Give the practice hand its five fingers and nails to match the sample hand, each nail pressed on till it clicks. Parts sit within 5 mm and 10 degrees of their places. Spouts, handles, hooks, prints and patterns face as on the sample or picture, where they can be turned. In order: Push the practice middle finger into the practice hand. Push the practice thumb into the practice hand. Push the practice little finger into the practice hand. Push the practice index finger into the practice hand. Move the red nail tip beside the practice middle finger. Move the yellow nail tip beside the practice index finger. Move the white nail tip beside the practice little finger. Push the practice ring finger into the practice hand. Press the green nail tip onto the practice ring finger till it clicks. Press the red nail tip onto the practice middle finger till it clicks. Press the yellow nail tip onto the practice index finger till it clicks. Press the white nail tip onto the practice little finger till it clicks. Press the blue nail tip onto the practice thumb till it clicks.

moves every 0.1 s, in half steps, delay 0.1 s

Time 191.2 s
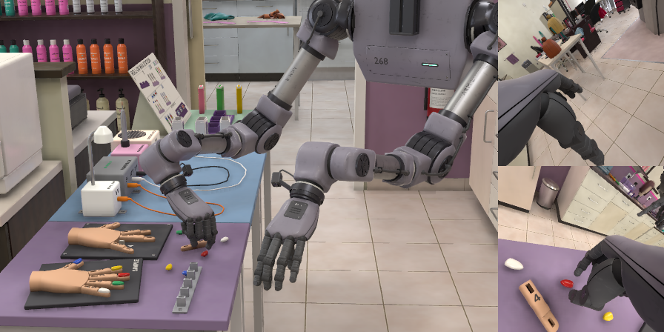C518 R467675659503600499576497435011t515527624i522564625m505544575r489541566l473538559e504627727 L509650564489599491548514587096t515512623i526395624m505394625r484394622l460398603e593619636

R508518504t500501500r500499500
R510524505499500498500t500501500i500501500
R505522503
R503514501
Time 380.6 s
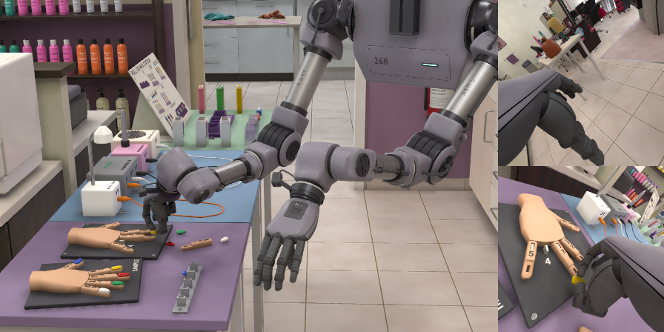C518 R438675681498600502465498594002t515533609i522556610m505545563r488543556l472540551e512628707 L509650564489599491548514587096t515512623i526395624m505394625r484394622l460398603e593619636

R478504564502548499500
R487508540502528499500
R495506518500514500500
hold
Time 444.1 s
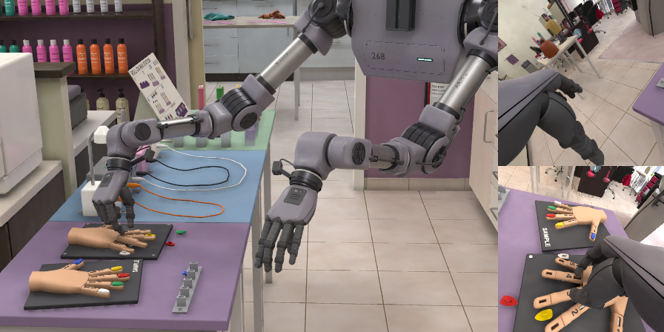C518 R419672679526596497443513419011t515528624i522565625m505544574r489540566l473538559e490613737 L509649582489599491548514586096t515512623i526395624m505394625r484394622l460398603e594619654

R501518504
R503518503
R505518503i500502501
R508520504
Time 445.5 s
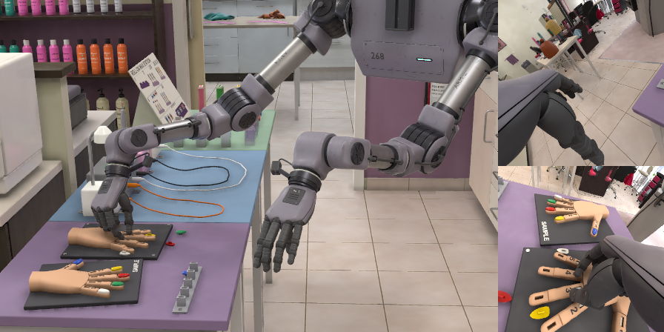C518 R418675679525597497444512418009t515528624i522562624m505543574r489540566l473538559e491614737 L509649582489599491548514586096t515512623i526395624m505394625r484394622l460398603e594619654

R508508506
R503500503i501511503
R503488501i501510503
R504468501i501509502
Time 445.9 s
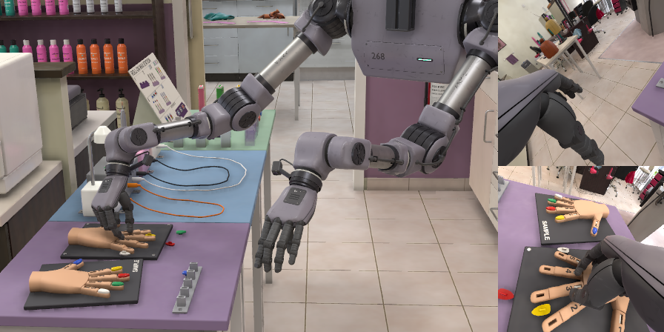C518 R419674680526596498444514418012t515528624i522567626m505543574r489540566l473538559e490613737 L510650582489599491549514586096t515512623i526395624m505394625r484394622l460398603e594619654

R507456502
R508454504i500495499
R508468504i499492498
R503484501
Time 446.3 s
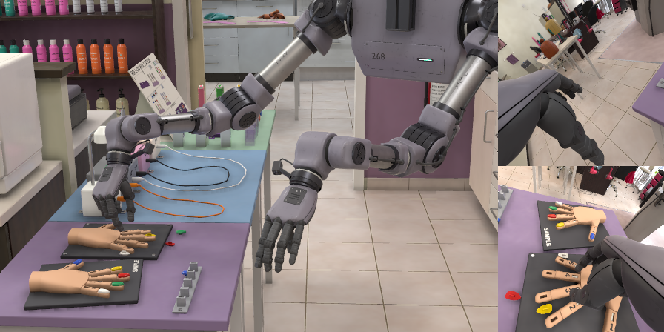C518 R420666680526597499444514418014t515528624i523571627m505543574r489540566l473538559e490614742 L510650582489599491549514586096t515512623i526395624m505394625r484394622l460398603e594619654

hold
Ri500499500
Ri500499500
Rt500499501i500501501m500500501
Rt500491502i501511502m500501512
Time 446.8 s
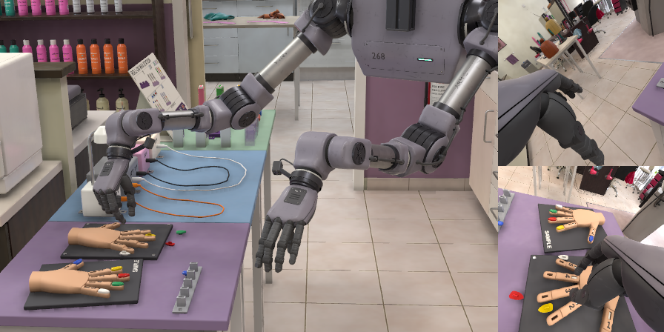C518 R420664680526596499444514418012t515527624i522566626m505543574r489540566l473538559e490614742 L510650582489599491549514586096t515512623i526395624m505394625r484394622l460398603e594619654

Rt500477502i502524502m500515535
Rt500467499i503534498m500537546
Rt500470497m500557536
Ri502516497m500546516
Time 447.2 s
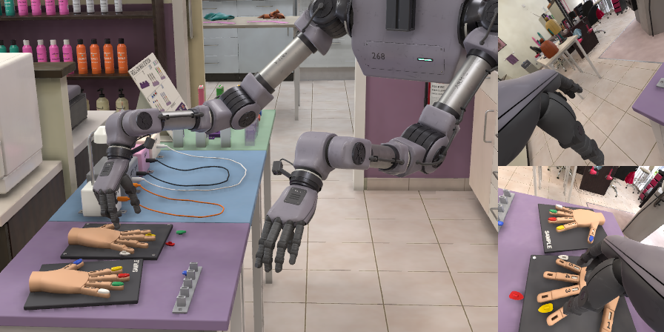C518 R420665680526596498444514418078t515496625i525599626m505578623r489540566l473538559e490614742 L510650582489599491549514586096t515512623i526395624m505394625r484394622l460398603e594619654

Rm500528502
hold
hold
R517502507499490504500t500503501i500497501m500496500
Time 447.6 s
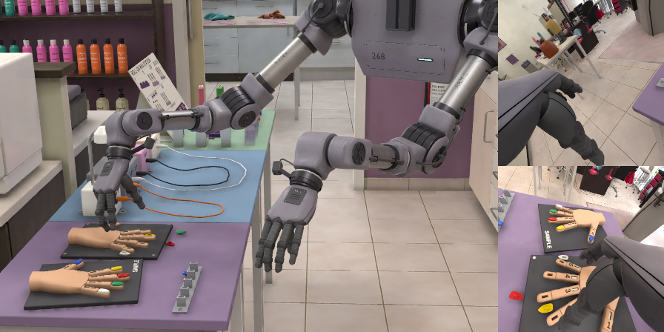C518 R421665680526596498444514418096t515488623i526605625m505606625r489540566l473538559e490614742 L510650582489599491549514586096t515512623i526395624m505394625r484394622l460398603e594619654

R535504516499476509500t500506501i499493501m500492500
R558508530498458513500t500509501i499491500m500489500
R577506538495442518500t500510500i499492499m500489499
R587508544492434521500t500510500i500495498m500489500
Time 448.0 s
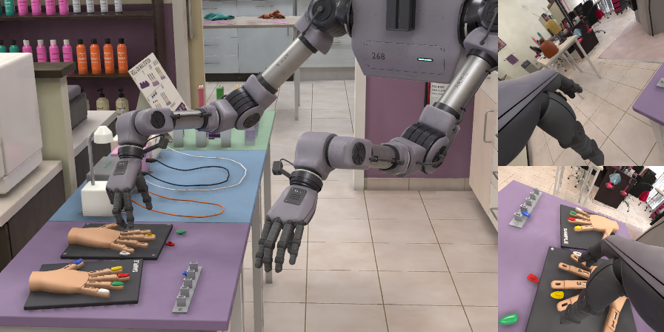C518 R432666686515599503470508405081t515498624i525593626m505594625r489540566l473538559e494617757 L510650582489599491549513586096t515512623i526395624m505394625r484394622l460398603e594619654

R590512547490432520500t500510500i500495499m500490500
R583520543488438516500t500511500i499493500m500490500
R563528534488452510500t500511500i499490500m500489500
R540536519491470505500t500511500i499489500m500489500
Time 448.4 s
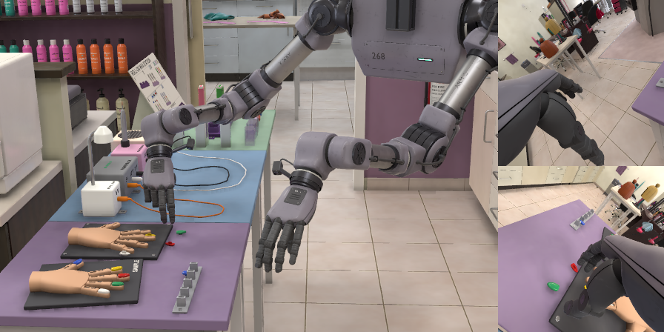C518 R449670695501600499514499401057t515511624i524585625m505581625r489540566l473538559e498614777 L510650582489599491549513586096t515512623i526395624m505394625r484394622l460398603e594619654

R515538508496486501500t500510500i499489500m500489500
R504524501t500510500i499489500m500489500
R500508500t500509500i499489500m500495500
Rt500509500i499493500m500495500
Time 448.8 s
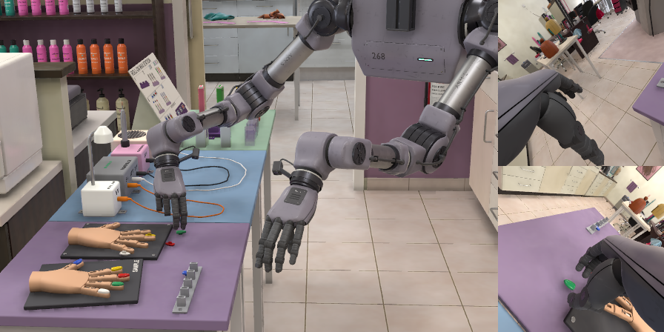C518 R451675695501600497520497402031t515523624i523571625m505568625r489540566l473538559e500616776 L510650582489599491549514586096t515512623i526395624m505394625r484394622l460398603e594619654

Rt500503500i500495500m500497500
Ri500499500m500499500
Rt500504499i500497499m500498499
Rt500502500i500498500m500499500
Rt500503500i500499500m500498500
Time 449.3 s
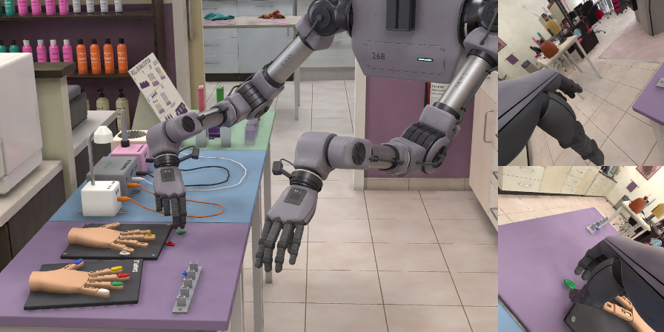C518 R451675696501600498520497402022t515528624i522566625m505565625r489540566l473538559e500616776 L510650582489599491549514586096t515512623i526395624m505394625r484394622l460398603e594619654

Rt501506498i500497499m500496499r500500498l500500498
Rt500499500i500500501m500501500r500500501l500500501
Ri500500501m500501501l500500501
Rt499497501m500502501
